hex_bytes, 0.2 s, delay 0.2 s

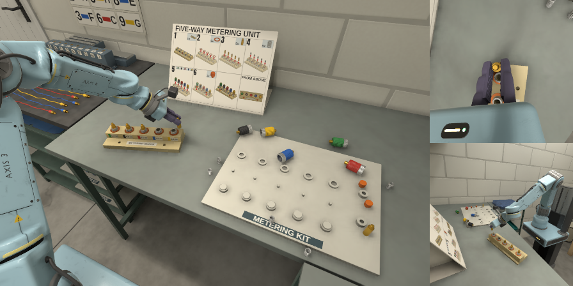R -151 495 610, 66 74 9, 12 2 -99, 13. Base. Camera 599, -4 70 71, 100 5 0

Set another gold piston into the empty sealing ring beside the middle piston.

6F57AC7567F9807818DB9800800800
